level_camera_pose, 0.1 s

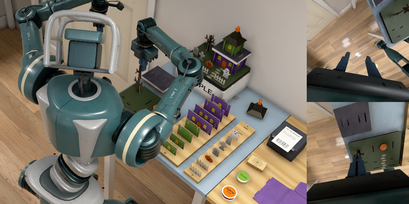R 62 1181 1373, 0 100 0, 72 0 -69, 3. L -128 1122 1506, 0 100 -1, -1 -1 -100, 48. Base. Camera 1320, 6 71 70, 100 -9 0
R516795593500600500572500431003 L468780627500600499499499400048 B500500500

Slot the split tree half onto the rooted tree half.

R516799593500600500572500431000
